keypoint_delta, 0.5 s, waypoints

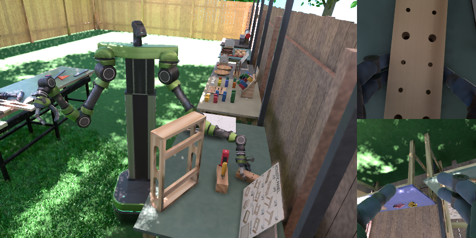R -725 700 1250, 42 82 -38, 61 5 79, 55, tips 0 -37 145, 12 35 146, -12 36 147. L 523 1055 1259, 38 89 -23, -52 0 -85, 53, tips 0 35 144, 12 -36 146, -12 -36 146. Base. Camera 1867, 3 46 89, 100 -6 0

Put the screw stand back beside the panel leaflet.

R500500501497499495503500502t500500499i500500500m500501500 L499509500511498513494498485t500496500i500503499m500503500 B500500500
